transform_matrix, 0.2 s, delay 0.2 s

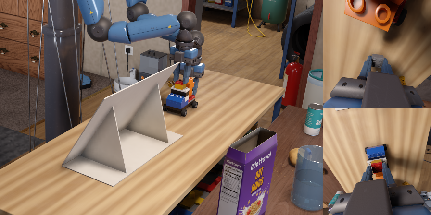R 473 -39 994, 0 0 -100, -100 0 0, 31. L 436 140 879, 0 0 -100, -99 -17 0, 31. Base. Camera 1268 -1771 1687, -41 82 -39, 88 47 7
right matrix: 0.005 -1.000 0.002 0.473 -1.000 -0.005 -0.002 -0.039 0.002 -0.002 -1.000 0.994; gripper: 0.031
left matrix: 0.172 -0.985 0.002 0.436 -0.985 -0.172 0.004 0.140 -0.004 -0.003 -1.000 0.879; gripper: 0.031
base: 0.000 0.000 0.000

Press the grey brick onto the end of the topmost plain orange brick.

right matrix: 0.022 -1.000 0.002 0.473 -1.000 -0.022 -0.002 -0.039 0.002 -0.002 -1.000 1.007; gripper: 0.040
left matrix: 0.172 -0.985 0.003 0.435 -0.985 -0.172 0.004 0.140 -0.004 -0.004 -1.000 0.879; gripper: 0.000
